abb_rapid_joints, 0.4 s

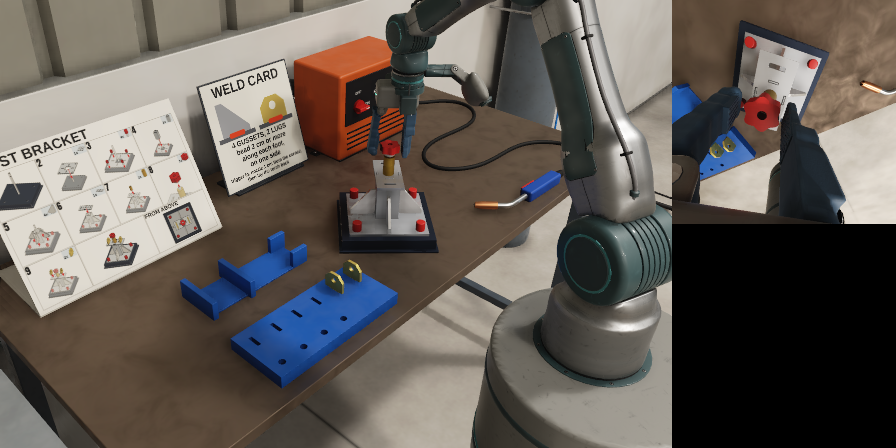R joints 3 29 97 0 54 -155, 594 -27 1013, 1 0 -100, -46 -89 0, 52. Torso joints 187. Base. Camera -409 708 1640, 72 -42 -55, -49 -87 1
MoveAbsJ [2.7,29.0,96.6,0.1,53.9,-155.3], vmax, fine, tool0;
g_MoveTo 51.7;
Set_torso [187.3];
Set_base [0.0,0.0,0.0];

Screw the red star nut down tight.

MoveAbsJ [2.4,29.2,96.1,0.0,53.8,-160.1], vmax, fine, tool0;
g_MoveTo 11.7;
Set_base [0.2,-0.2,0.0];
